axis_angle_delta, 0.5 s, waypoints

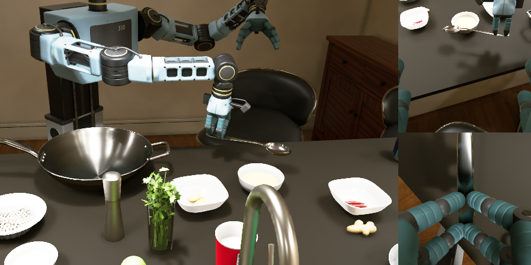R 570 -12 105, -11 9 -99, 24 -96 -12, 0, tips 19 -7 128, 19 10 130, -19 4 129, -19 -6 130. L 524 307 324, 45 -70 -55, -87 -49 -8, 112, tips 19 66 131, 19 -66 131, -19 -66 131, -19 66 131. Camera 1180 -1054 671, -49 76 -43, 83 56 5

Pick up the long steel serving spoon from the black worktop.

right position: 0.6 -2.2 1.7; rotation: 0.12 0.26 -0.96 23.7; gripper: 0.0; thumb: 0.0 1.2 -0.6; index: 0.0 -2.3 -1.3; middle: 0.0 -2.3 -1.5; ring: 0.0 2.6 -1.7
left position: 0.0 0.0 0.0
